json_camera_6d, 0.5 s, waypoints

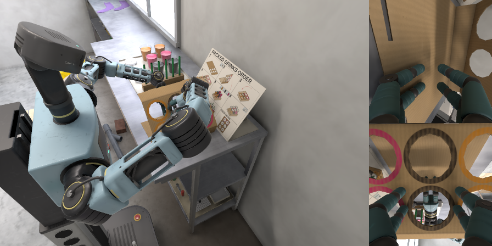R -15 -67 988, -27 26 93, -89 31 -34, 83, tips 19 -50 131, 19 50 131, -19 50 131, -19 -50 131. L -64 -33 1146, 37 92 -11, 27 -22 -94, 21, tips 19 20 131, 19 -17 130, -19 -17 130, -19 20 131. Base. Camera 1698, 1 -71 -70
{"right": {"position": [-0.015, -0.067, 0.988], "rotation": [0.379, 0.914, -0.144, -0.886, 0.314, -0.341], "gripper": 0.083, "thumb": [0.019, -0.050, 0.131], "index": [0.019, 0.050, 0.131], "middle": [-0.019, 0.050, 0.131], "ring": [-0.019, -0.050, 0.131]}, "left": {"position": [-0.064, -0.033, 1.146], "rotation": [0.888, -0.318, 0.333, 0.272, -0.222, -0.936], "gripper": 0.021, "thumb": [0.019, 0.020, 0.131], "index": [0.019, -0.017, 0.130], "middle": [-0.019, -0.017, 0.130], "ring": [-0.019, 0.020, 0.131]}, "base": [0.000, 0.000, 0.000]}

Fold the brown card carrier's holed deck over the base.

{"right": {"position": [-0.033, -0.072, 1.031], "rotation": [0.406, 0.880, -0.245, -0.886, 0.314, -0.341], "gripper": 0.083, "thumb": [0.019, -0.050, 0.132], "index": [0.019, 0.050, 0.132], "middle": [-0.019, 0.050, 0.131], "ring": [-0.019, -0.050, 0.131]}, "left": {"position": [-0.069, -0.047, 1.147], "rotation": [0.887, -0.318, 0.334, 0.290, -0.178, -0.940], "gripper": 0.033, "thumb": [0.019, 0.020, 0.131], "index": [0.019, -0.029, 0.133], "middle": [-0.019, -0.030, 0.133], "ring": [-0.019, 0.020, 0.131]}, "base": [0.001, 0.000, 0.000]}
